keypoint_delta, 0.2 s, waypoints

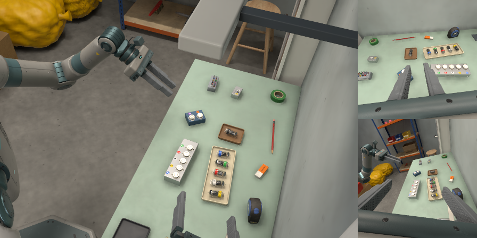R 98 790 396, 8 36 93, 88 42 -23, 128. L 6 894 908, 76 59 -25, -27 -5 -96, 32. Camera 1942, 3 76 65, 100 -4 0

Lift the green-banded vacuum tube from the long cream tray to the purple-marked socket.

R500500500500500500500500500 L555520448486519504487518504
